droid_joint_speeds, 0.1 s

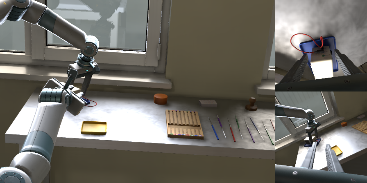R joints 65 6 -71 102 -117 34 -143, 533 319 233, 9 96 -25, 83 -21 -51, 28. L joints -53 116 15 73 105 -72 -44, 467 760 49, -26 22 -94, -65 -76 0, 84. Torso joints 653. Camera 746 -1119 786, 0 94 -35, 100 2 6

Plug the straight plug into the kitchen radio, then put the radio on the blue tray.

[0.00, 0.01, 0.00, 0.01, 0.00, 0.00, 0.00, 0.78, 0.01, 0.00, 0.00, 0.01, 0.00, 0.00, 0.01, 0.26, 0.000]
